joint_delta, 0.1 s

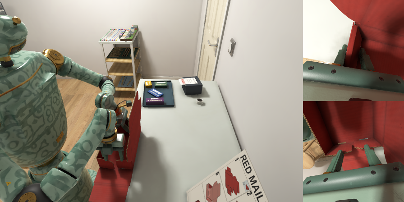R joints 75 30 -69 107 119 -131 26, 459 -116 918, 1 -1 -100, 100 5 1, 55. L joints 54 28 -65 119 64 -121 111, 485 102 865, 53 1 -85, 2 -100 0, 34. Torso joints 293. Base. Camera 678 -559 1552, -10 80 -60, 99 10 -3

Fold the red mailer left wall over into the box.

R485498501490487504488502 L500509502502498506493489 T499 B500500500
